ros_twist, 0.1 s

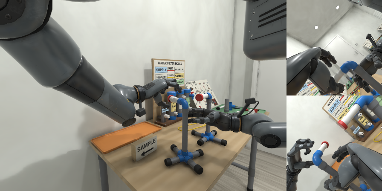R 330 168 179, -17 99 -1, 99 17 -1, 65, tips 17 6 123, 27 87 125, 6 87 124, -16 87 121. L 360 234 253, 51 -66 -55, -13 57 -81, 60, tips 17 -8 123, 27 -85 125, 6 -85 124, -13 -40 66. Camera -173 343 351, 99 1 -16, 1 -100 -4

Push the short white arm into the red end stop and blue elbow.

right_twist: {linear: {x: -0.015, y: -0.154, z: -0.029}, angular: {x: 0.00, y: 0.00, z: 0.00}}
right_gripper: {position: 0.065}
right_thumb: {thumb_x: 0.000, thumb_y: 0.000, thumb_z: 0.000}
right_index: {index_x: 0.000, index_y: 0.000, index_z: 0.000}
right_middle: {middle_x: 0.000, middle_y: 0.000, middle_z: 0.000}
right_ring: {ring_x: 0.000, ring_y: 0.000, ring_z: 0.000}
left_twist: {linear: {x: -0.084, y: 0.102, z: 0.105}, angular: {x: 0.00, y: 0.00, z: 0.00}}
left_gripper: {position: 0.061}
left_thumb: {thumb_x: 0.000, thumb_y: 0.000, thumb_z: 0.000}
left_index: {index_x: 0.000, index_y: 0.000, index_z: 0.000}
left_middle: {middle_x: 0.000, middle_y: 0.000, middle_z: 0.000}
left_ring: {ring_x: 0.000, ring_y: 0.000, ring_z: 0.000}
